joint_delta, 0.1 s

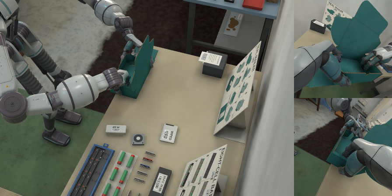R joints 75 49 -72 102 94 -58 -49, 627 -116 862, 1 1 -100, 1 100 1, 32, tips 22 32 153, 30 83 154, 6 85 154. L joints 23 38 -24 114 58 -31 45, 616 76 868, 7 -86 -50, -100 -5 -6, 91, tips 19 3 153, 30 -52 80, 7 -164 145. Torso joints 502. Base. Camera 1212 -1196 2352, -23 57 -79, 94 34 -3

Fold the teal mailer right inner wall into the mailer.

R503500496501490496506493t500504499i500496499m500498500 L503500500498503492506485t501482501i500500500m498516508 B500500500
